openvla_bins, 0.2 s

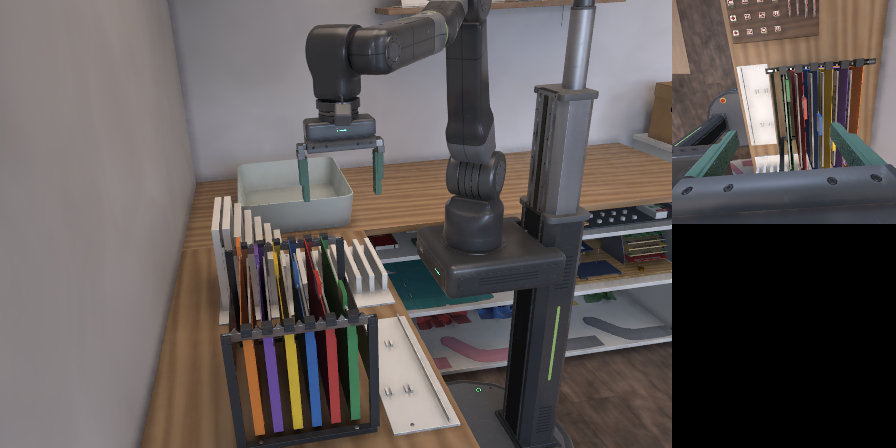R 10 -57 915, 5 92 39, -99 11 -13, 110. Base. Camera 766, -5 -92 -40

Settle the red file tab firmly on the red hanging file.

done
